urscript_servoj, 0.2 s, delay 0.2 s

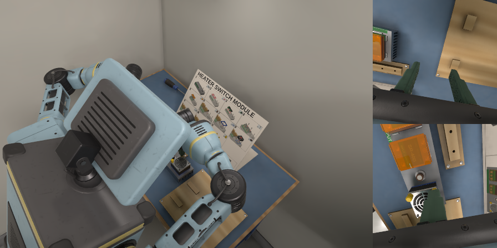R joints 125 2 -97 85 -81 84 -8, 469 62 98, 2 0 -100, 100 -2 2, 0. L joints 113 68 -78 114 93 -99 45, 443 354 128, 1 -1 -100, 2 100 -1, 55. Torso joints 416. Base. Camera 90 -377 973, 43 48 -76, 77 -64 4
servoj([2.1768, 0.0423, -1.6949, 1.4772, -1.4182, 1.4645, -0.1321]) # right
rq_move(255) # right
servoj([1.9744, 1.1953, -1.3549, 1.9875, 1.6268, -1.7285, 0.7797]) # left
rq_move(127) # left
set_torso([0.416])
set_base([0.000, 0.000, 0.0000])

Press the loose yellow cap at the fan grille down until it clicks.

servoj([2.1611, 0.0360, -1.7085, 1.4683, -1.4252, 1.4565, -0.1374]) # right
servoj([1.9765, 1.1921, -1.3539, 1.9796, 1.6273, -1.7307, 0.7752]) # left
set_torso([0.415])
set_base([0.000, 0.000, 0.0002])
